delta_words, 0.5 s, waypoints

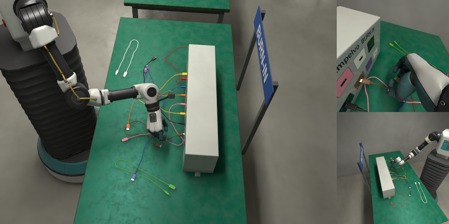R 28 1272 763, 42 90 -7, -16 0 -99, 9, tips 17 30 106, 18 64 107, 7 43 74, -10 40 66, -21 39 59. Base. Camera 1344, 3 82 57, 100 -3 0

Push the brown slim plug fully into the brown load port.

R right 40 down 18 away 22 tipaway 1 ccw 6 tipleft 8 open 1t500499501i500502500m500500499r500500500l500500500 B500500500
